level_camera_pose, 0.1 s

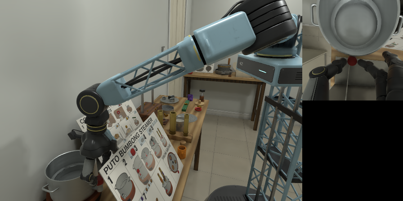R -185 454 518, -9 100 3, 30 0 95, 30, tips 0 -29 175, 30 94 176, 0 25 178, -30 95 176. Base. Camera 605, 0 34 94, 100 1 0
R454613380491600503530500595030t500500500i500500500m500500500r500500500 B500500500

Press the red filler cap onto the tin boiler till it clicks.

R454604381490599504533499594046t500493500i500520489m500508500r500517491
